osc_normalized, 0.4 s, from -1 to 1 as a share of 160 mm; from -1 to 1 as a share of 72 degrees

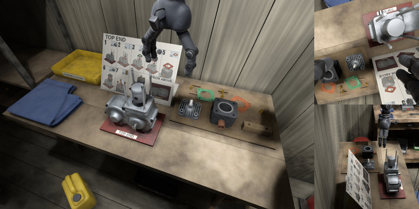R 568 72 333, 1 0 -100, 43 90 0, 121, tips 0 -74 176, 15 69 178, -15 69 178. Base. Camera 133 14 606, 66 15 -74, 21 -98 0

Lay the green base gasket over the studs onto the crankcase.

[0.439, -0.373, -0.222, -0.002, -0.011, 0.447, -0.22, 0.000, 0.059, -0.001, 0.000, -0.095, -0.003, 0.000, -0.096, -0.002, 0.000, 0.000, 0.000]
